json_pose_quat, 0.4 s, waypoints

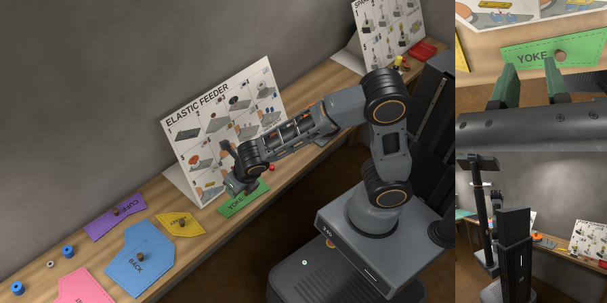R 363 -262 885, 4 -29 -96, -99 -16 1, 34. Base. Camera 826 333 1906, -39 -53 -75, -81 58 0
{"arm": {"position": [0.363, -0.262, 0.885], "rotation": [0.098, 0.753, -0.642, 0.109], "gripper": 0.034}, "base": [0.000, 0.000, 0.000]}

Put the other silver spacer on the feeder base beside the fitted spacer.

{"arm": {"position": [0.364, -0.261, 0.879], "rotation": [0.095, 0.753, -0.642, 0.110]}}
